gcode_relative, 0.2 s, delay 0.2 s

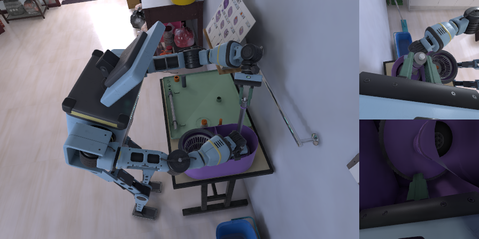R 624 -7 803, 6 12 -99, 95 29 9, 0. L 629 58 1177, -7 -71 -70, -100 8 1, 24. Base. Camera 511 -683 1959, -15 62 -77, 99 14 -7

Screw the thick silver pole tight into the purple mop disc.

T1 G91 G1 X0.0 Y0.0 Z0.0 A0.0 B0.0 C0.0 S0.4
T2 G91 G1 X-0.1 Y0.0 Z0.0 A-0.1 B0.0 C0.4 S36.9
